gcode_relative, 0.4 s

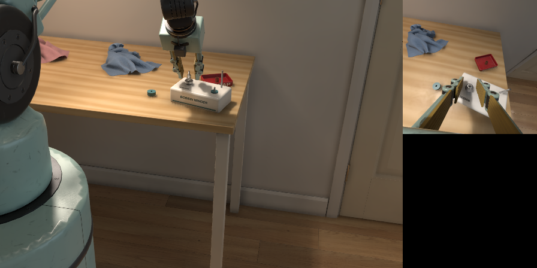R 1066 -70 101, 57 1 -82, 2 -100 0, 43. Camera -498 -382 768, 86 15 -49, 18 -98 3

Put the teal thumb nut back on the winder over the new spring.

G91 G1 X-5.4 Y11.4 Z32.2 A-0.9 B3.5 C-1.4 S42.9
